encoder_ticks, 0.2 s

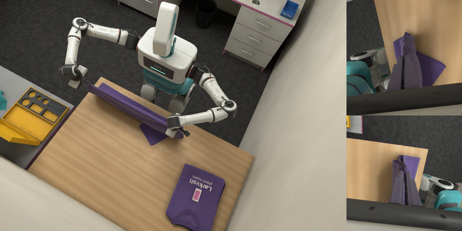R joints 128 58 -123 94 -62 104 -59, 390 -361 994, -30 0 -96, -96 0 30, 4. L joints 119 51 -109 102 -59 102 -40, 375 257 992, -29 0 -96, 96 1 -29, 3. Torso joints 311. Base. Camera 941 413 2456, -39 -13 -91, -47 88 8
3509,2706,646,3116,1343,3234,1377,4,3400,2628,812,3212,1378,3203,1595,3,311,0,0,2048

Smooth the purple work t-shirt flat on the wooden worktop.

3487,2692,645,3096,1336,3220,1366,0,3381,2617,808,3191,1369,3195,1580,2,311,0,0,2048
